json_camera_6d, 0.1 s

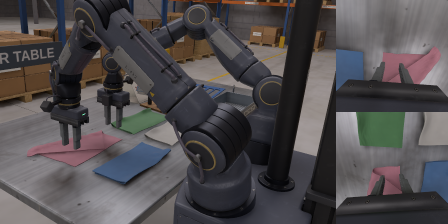R -198 39 1145, -5 94 33, 87 21 -44, 38. L -298 95 972, -5 94 34, -87 -21 44, 37. Base. Camera 491, 5 -94 -33
{"right": {"position": [-0.198, 0.039, 1.145], "rotation": [0.487, -0.268, 0.831, 0.872, 0.208, -0.444], "gripper": 0.038}, "left": {"position": [-0.298, 0.095, 0.972], "rotation": [-0.484, 0.271, -0.832, -0.874, -0.205, 0.441], "gripper": 0.037}, "base": [0.000, 0.000, 0.000]}

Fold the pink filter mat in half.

{"right": {"position": [-0.197, 0.041, 1.147], "rotation": [0.488, -0.268, 0.831, 0.871, 0.208, -0.444], "gripper": 0.038}, "left": {"position": [-0.298, 0.098, 0.971], "rotation": [-0.484, 0.272, -0.832, -0.874, -0.204, 0.442], "gripper": 0.037}, "base": [0.000, 0.000, 0.000]}
